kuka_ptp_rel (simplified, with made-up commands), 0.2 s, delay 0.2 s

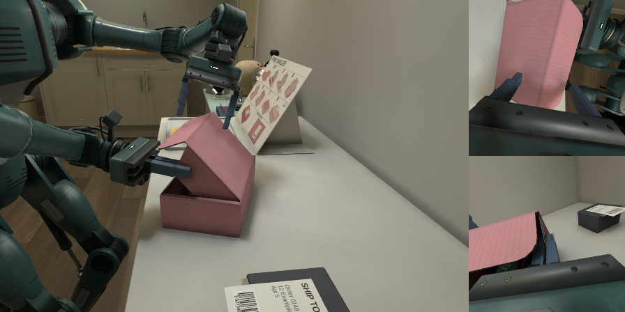R joints 79 33 -123 120 -21 -95 120, 503 -131 925, 99 -4 -11, -4 -100 -3, 2. L joints 80 16 -69 73 94 -98 -31, 499 21 986, -20 -27 -94, -98 -1 21, 95. Torso joints 383. Base. Camera 667 -641 1179, -13 91 -39, 99 16 3

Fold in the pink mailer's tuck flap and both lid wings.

R: PTP_REL {A1 -0.10, A2 -0.04, A3 0.06, A4 -0.08, A5 -0.11, A6 -0.01, A7 0.14}
R: GRIP(15.0)
L: PTP_REL {A1 -0.88, A2 -1.30, A3 -0.50, A4 -2.77, A5 -0.82, A6 0.81, A7 -2.04}
L: GRIP(85.7)
